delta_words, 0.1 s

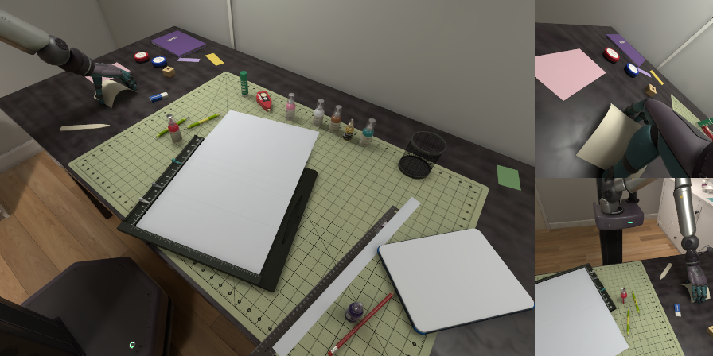R -533 564 871, 2 100 3, 56 -3 83, 96, tips 16 -15 121, 20 101 126, 4 110 124, -13 99 121, -28 97 106. Camera 575, 0 76 64, 100 0 0

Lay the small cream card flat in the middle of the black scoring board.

R left 1 down 4 near 3 tipnear 1 close 8t499508501i500492501m500490501r500498500l500500500
